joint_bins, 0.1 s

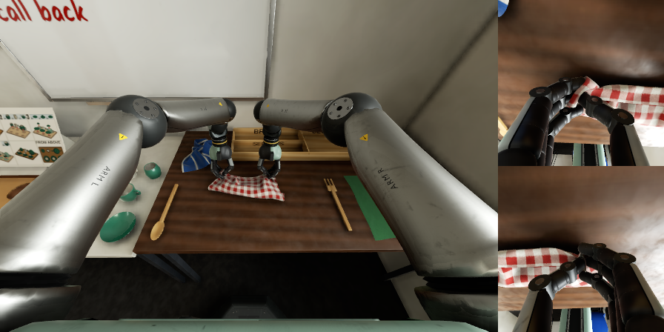R joints 101 -4 -138 49 -65 50 -127, 629 -85 56, -21 1 -98, 1 -100 -1, 0, tips 0 -3 142, 23 6 144, 0 13 147, -23 3 144. L joints 100 0 -135 49 -70 45 -132, 631 116 53, -21 0 -98, 1 -100 0, 0, tips 0 4 141, 23 -2 144, 0 -13 147, -23 -2 143. Torso joints 685. Base. Head 0 46. Camera 138 0 613, 69 0 -72, 0 -100 0

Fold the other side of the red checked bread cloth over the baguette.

128 129 129 129 128 127 128 0 128 128 128 128 128 128 128 128 128 128 128 128 128 128 128 128 128 128 128 0 128 128 128 128 128 128 128 128 128 128 128 128 128 128 128 128 128 128
